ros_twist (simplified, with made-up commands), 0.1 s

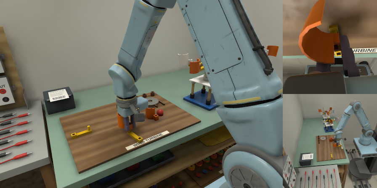R 456 81 48, 0 1 -100, 19 -98 -1, 15. Base. Camera -38 291 417, 80 -43 -42, -48 -87 -3

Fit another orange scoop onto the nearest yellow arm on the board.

twist: {linear: {x: 0.004, y: 0.000, z: -0.029}, angular: {x: 0.00, y: 0.00, z: 0.00}}
gripper: {position: 0.008}
cmd_vel: {linear: {x: 0.000, y: 0.000}, angular: {z: 0.00}}
